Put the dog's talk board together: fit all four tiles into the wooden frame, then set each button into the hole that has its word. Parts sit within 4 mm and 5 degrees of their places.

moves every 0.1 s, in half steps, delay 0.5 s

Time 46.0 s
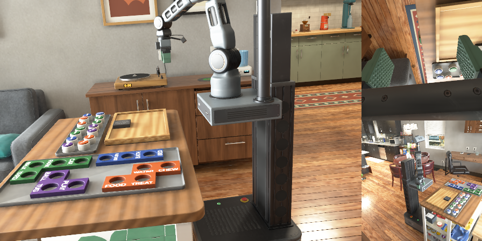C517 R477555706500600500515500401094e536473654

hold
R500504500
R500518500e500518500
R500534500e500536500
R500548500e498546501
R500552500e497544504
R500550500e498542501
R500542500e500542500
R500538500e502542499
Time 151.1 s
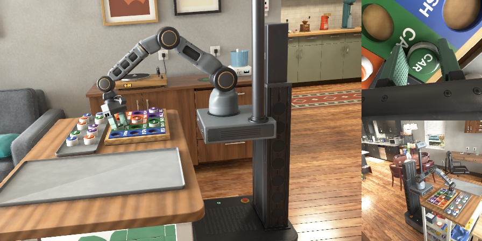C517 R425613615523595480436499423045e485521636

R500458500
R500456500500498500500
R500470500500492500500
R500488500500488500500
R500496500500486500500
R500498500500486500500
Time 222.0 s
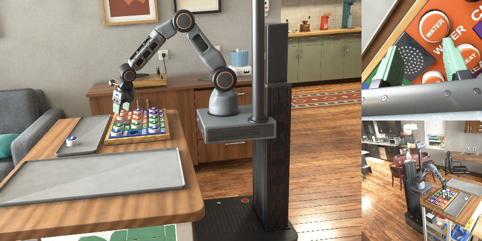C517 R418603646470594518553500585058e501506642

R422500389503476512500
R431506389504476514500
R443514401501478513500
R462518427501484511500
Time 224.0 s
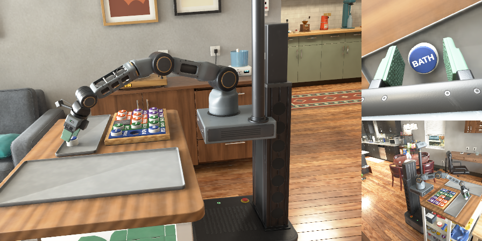C517 R374613591447585509517500599058e476546617

hold
hold
R500486500500500500490
R500470500
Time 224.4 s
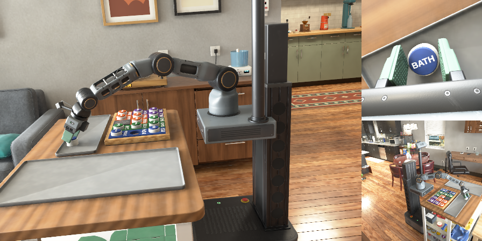C517 R374614591447584509517501599045e476546617

R500456500
R501456502
R507468501
R517480503
R535482504
R552476507
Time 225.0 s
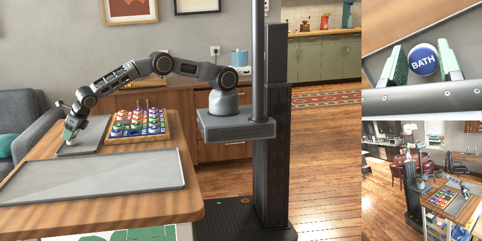C517 R374612591447584509517501599045e476545617

R565476507
R572484508
R580492511
R587496512
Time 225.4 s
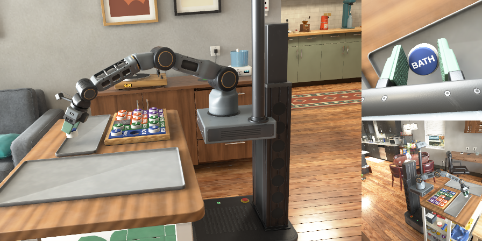C517 R376605591447584508517501599044e478539617

R594500512
R601500513
R609500516
R613502516
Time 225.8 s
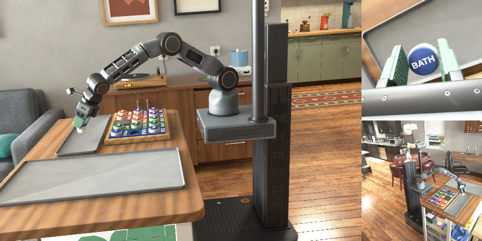C517 R389600592447584508517501599044e487524619

R612508514502502499500
R605512513
R580512511499502498500
R553510509
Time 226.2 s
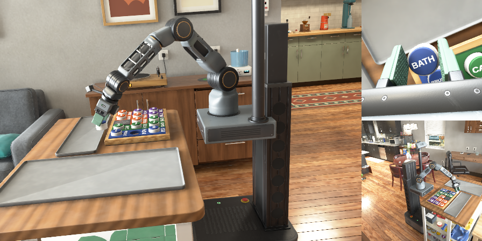C517 R409600595447584508517501599044e499511622

R523506502
hold
hold
hold
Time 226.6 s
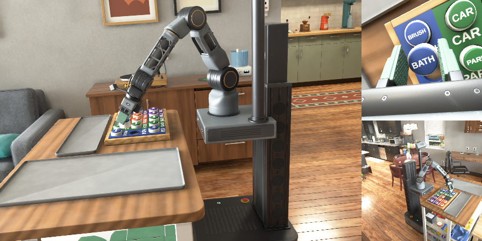C517 R433601598447584509517500599044e513502626

R500518500
R500536500
R500540500
R502532499
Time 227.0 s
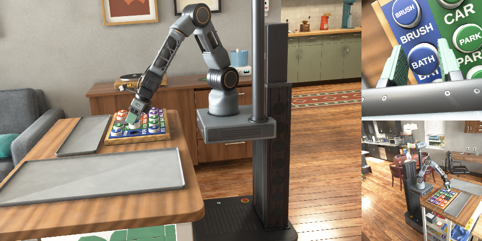C517 R440602598447585509518501598044e517500627

R502522499
R498516501500500500510
R498506501
hold
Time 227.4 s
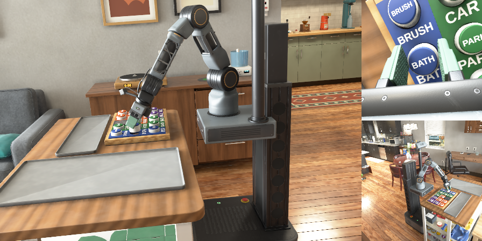C517 R440607598448585509518501598044e514501626

hold
hold
hold
hold
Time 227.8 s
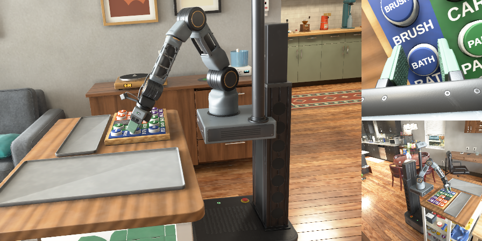C517 R440611598447585509518501598045e512503623

hold
R500480500
R500458500
R503438501
R504428500
R504426500
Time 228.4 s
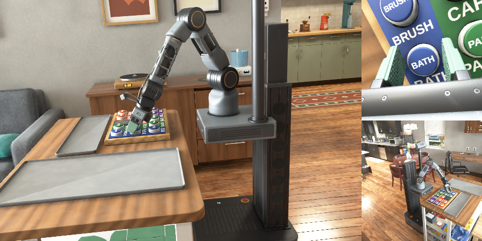C517 R440612598448585509518501598055e511503623

R506432499
R506450499
R504470500
R503486501
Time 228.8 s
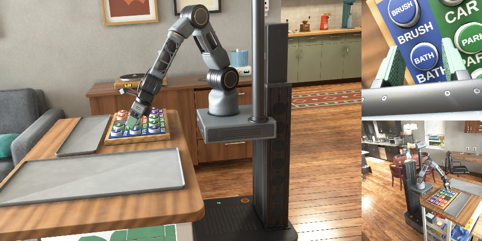C517 R440604598447585509518501598055e516500627

hold
hold
hold
hold
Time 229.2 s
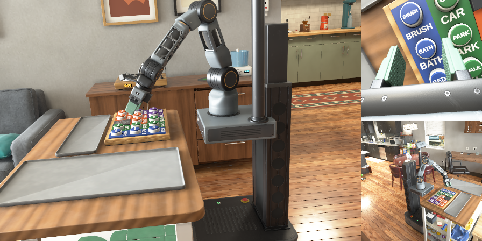C517 R442590598447585509518501598055e524496632

hold
hold
hold
hold
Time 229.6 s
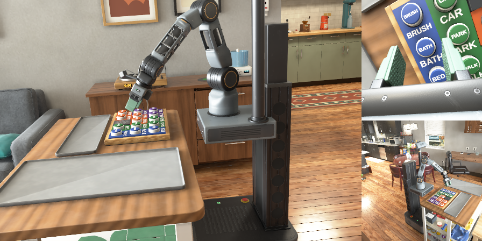C517 R442588598447585509518501598055e526496633

hold
hold
hold
hold
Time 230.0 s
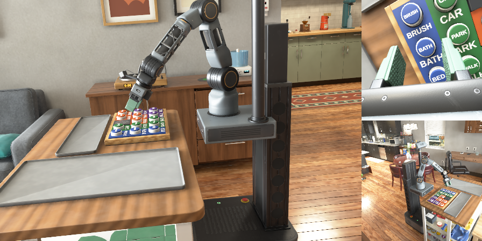C517 R442588599447585509518501598055e526496633

hold
hold
hold
hold
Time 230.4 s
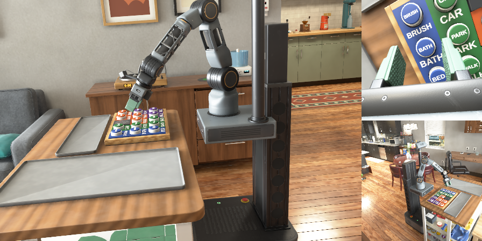C517 R442588599447585509518501598055e526496633

done
